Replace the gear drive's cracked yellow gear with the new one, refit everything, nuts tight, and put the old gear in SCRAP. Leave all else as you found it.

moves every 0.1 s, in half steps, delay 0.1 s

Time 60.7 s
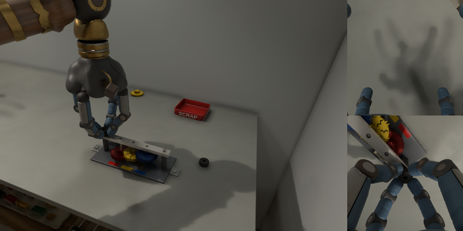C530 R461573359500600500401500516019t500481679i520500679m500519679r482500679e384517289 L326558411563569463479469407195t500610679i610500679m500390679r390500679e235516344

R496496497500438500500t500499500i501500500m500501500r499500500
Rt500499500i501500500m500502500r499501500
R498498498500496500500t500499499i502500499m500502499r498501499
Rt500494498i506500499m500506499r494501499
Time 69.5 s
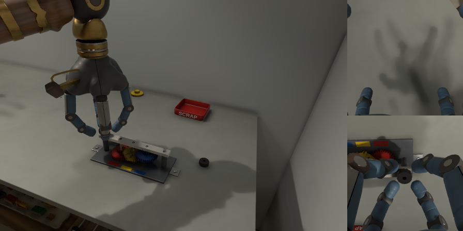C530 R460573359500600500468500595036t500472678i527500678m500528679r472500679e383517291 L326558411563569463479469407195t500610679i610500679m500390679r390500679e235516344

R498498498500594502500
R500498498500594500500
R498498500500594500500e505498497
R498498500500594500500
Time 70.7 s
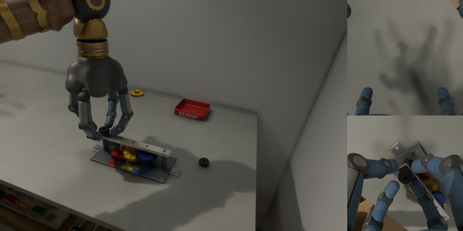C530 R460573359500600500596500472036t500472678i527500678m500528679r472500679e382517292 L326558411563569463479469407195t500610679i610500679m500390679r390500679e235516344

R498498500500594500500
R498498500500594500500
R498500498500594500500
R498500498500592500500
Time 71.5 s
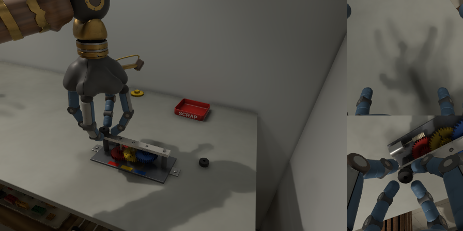C530 R460573359500600500483500401035t500473678i527500678m500527679r473500679e381517293 L326558411563569463479469407195t500610679i610500679m500390679r390500679e235516344

R498498498500554500500t500504501i496500501m500495500r505500500
Rt500504500i496500500m500495500r505500500
R498498498500502500500t500505500i495500500m500495500r505500500
Rt500500499i494500500m500494500r506500500
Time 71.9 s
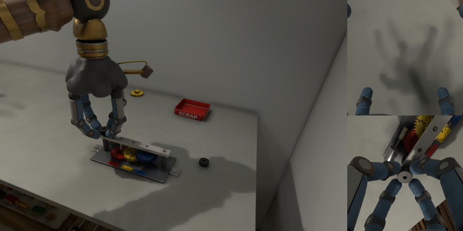C530 R460573359500600500444500417023t500478679i522500679m500521679r479500679e381517293 L326558411563569463479469407195t500610679i610500679m500390679r390500679e235516344

R500498500500492500500t500505498i494500497m500494497r507500497
R500498500500458500500t500512493i483500490m500483490r517500490e509500495
R498500500500424500500t500519489i474499482m500474482r527500482
R500498498502410500500t500520488i471499481m500471481r528500481
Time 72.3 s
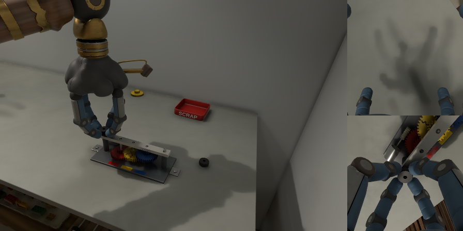C530 R460573359500600500456500410021t500479679i521501679m500519679r481500679e381517292 L326558411563569463479469407195t500610679i610500679m500390679r390500679e235516344

R498496500502406500500t500519489i473499482m500473482
R498496500500404498500
R498496500500404498500r527499482
R498496500500406500500
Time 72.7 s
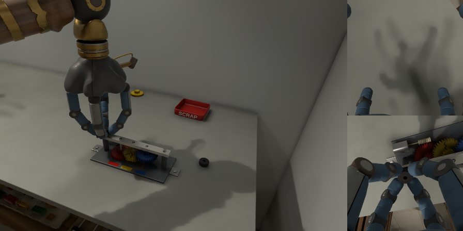C530 R460573359500600500526500403019t500480678i520500678m501518678r482501678e382517292 L326558411563569463479469407195t500610679i610500679m500390679r390500679e235516344

R498496500500406500500
R498496500502406500500
R498496500502406500500
R496496499500406500500
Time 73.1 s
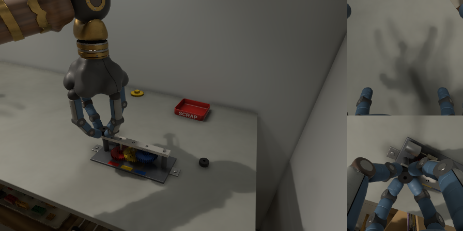C530 R461573359500600500583500445019t500480678i520500678m501518678r482501678e382517292 L326558411563569463479469407195t500610679i610500679m500390679r390500679e235516344

R496496501500406500500
R496496501500406500500
R496496499500404500500
R496496499500404500500e507498493
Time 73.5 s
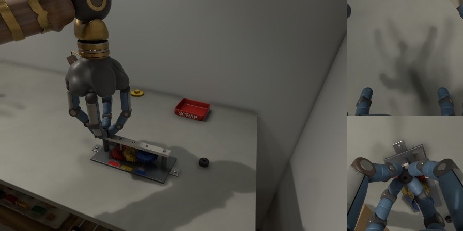C530 R461573359500600500599500514019t500480678i520500678m501518678r482501678e382517292 L326558411563569463479469407195t500610679i610500679m500390679r390500679e235516344

R496496499500406500500
R496496499500406500500
R494496499500406500500
R494496499502406500500
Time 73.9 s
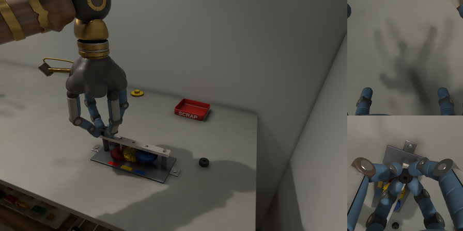C530 R461573359500600500564500577019t500480678i520500678m501518678r482501678e383517291 L326558411563569463479469407195t500610679i610500679m500390679r390500679e235516344

R494496499500406500500
R494496499500406500500
R494496497500406500500
R496496497500406500500
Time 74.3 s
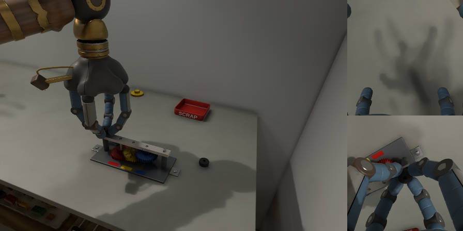C530 R461573359500600500497500600019t500480678i520500678m500518678r481501679e383517291 L326558411563569463479469407195t500610679i610500679m500390679r390500679e235516344

R496494497500406500500t500518490i473500483m499472481r528498481
R496494497500406500500
R496492497500406500500e511500494
R496494497500406500500e511500494
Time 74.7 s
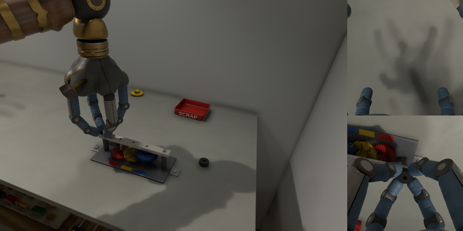C530 R460572359500600500425500566019t500480678i520500678m500518678r482500678e384517290 L326558411563569463479469407195t500610679i610500679m500390679r390500679e235516344

R499494496500406500500t500519489i473501483m499474483r527499482
R498494498500424500500
R498496498500462500500
hold
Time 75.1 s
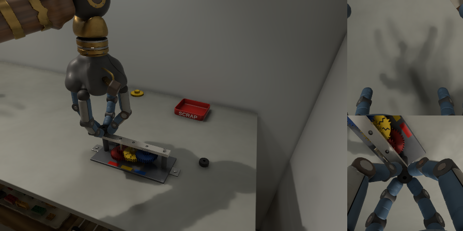C530 R460572359500600500401500515019t500479679i520500678m500517678r482500678e384517289 L326558411563569463479469407195t500610679i610500679m500390679r390500679e235516344

hold
R498486500500522500500
R498474502500542500500
R489474518500556500500
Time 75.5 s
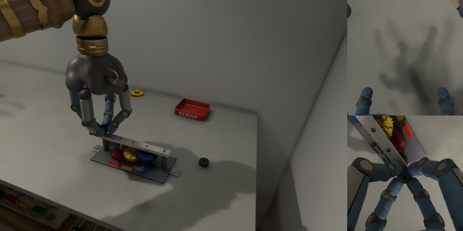C530 R460570359500600500401500517019t500479679i520500678m500517678r482500678e384517289 L326558411563569463479469407195t500610679i610500679m500390679r390500679e235516344

R477480539500564500500
R468488555500566500500
R464496567500566500500
R463510571500568500500
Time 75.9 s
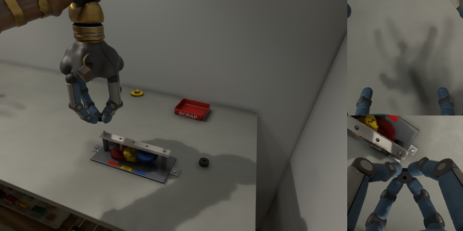C530 R455566369500600500423500564019t500479679i520500678m500517678r482500678e388516293 L326558411563569463479469407195t500610679i610500679m500390679r390500679e235516344

R464526565500564500500
R473548548500542500500
R483564529502520500500
R490562512e504498501
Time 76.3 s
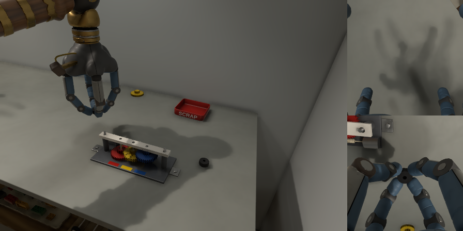C530 R450573381500600499452501588019t500479679i520500678m500517678r482500678e390515297 L326559412563569463479469407195t500610679i610500679m500390679r390500679e235516344

R495550503
R498534498
R496524497
R498516498
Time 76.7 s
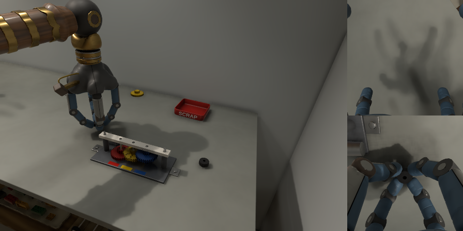C530 R448584383500600500455500589019t500479679i520500678m500517678r482500678e390515297 L326558411563569463479469407195t500610679i610500679m500390679r390500679e235516344

R498512498
R498506498m500475484
hold
hold
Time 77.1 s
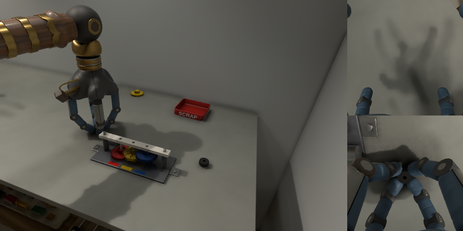C530 R448587383500600500455500589019t500479679i520500678m501518678r482500678e389515297 L326558411563569463479469407195t500610679i610500679m500390679r390500679e235516344

Rt500515491i479501488m499480488r521499487
R500500500t500505497i493500496m500493496r507500496
Rt500499500i501500500m500501500r499500500
Rm500501500r499500500
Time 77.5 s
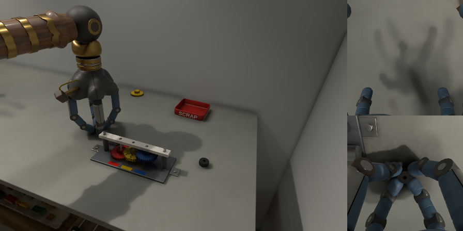C530 R448588383500600500455500589019t500479678i520500678m501518678r481500678e389515297 L326558411563569463479469407195t500610679i610500679m500390679r390500679e235516344

Rt500498500i501500500m500501500r498499500
R498500498t500497500i502500499m500501499
Rt500494500i505500499m500506499r493499499
R498494498t500496501i503500500m499505500r495500500
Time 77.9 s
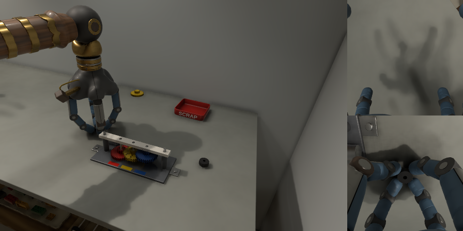C530 R448587383500600500455500589024t500477678i523500678m501521678r479500679e389515297 L326558411563569463479469407195t500610679i610500679m500390679r390500679e235516344

R498466498t500490501i508500501m499509501r490500501
R498434498t500495500i505500501r493500501
R500416500
R500416500i502500500r498500500
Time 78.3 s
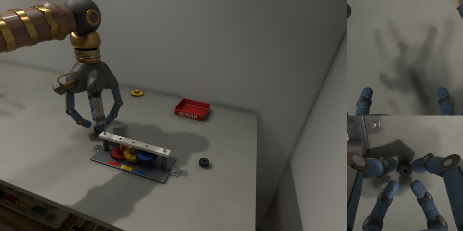C530 R448580383500600500455500589040t500468679i529500679m500528678r471500679e389515296 L326558411563569463479469407195t500610679i610500679m500390679r390500679e235516344

R498446498t500501500m500501500
Rm500501500
R500496500
R500498500
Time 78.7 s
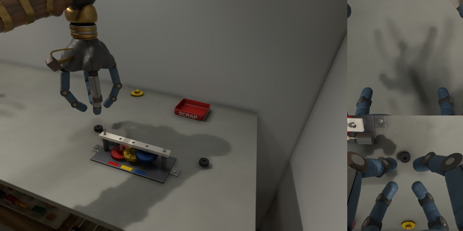C530 R448569383500600500455500589042t500469679i531500679m500530679r469500679e390515297 L326558411563569463479469407195t500610679i610500679m500390679r390500679e235516344

hold
hold
Rt500496502i506500502m500504502r494500502
Rt500477506i525500507m500523506r470500507
Rt500452507i575500502m500551506r424500501
